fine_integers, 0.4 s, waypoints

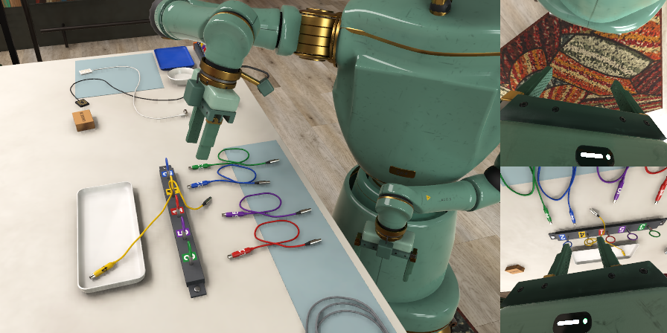R 528 -339 908, 25 -23 -94, 69 72 1, 49. L 285 5 493, 0 0 -100, 0 100 0, 110. Camera 1157 27 1379, -75 -32 -58, -39 92 0
52822,-33852,90839,10524,26128,-1746,4868,28521,493,49258,5,-31386,-12,11000

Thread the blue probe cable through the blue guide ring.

49805,-33244,87871,11705,27498,-960,4868,28528,493,49256,5,-31389,-19,11000
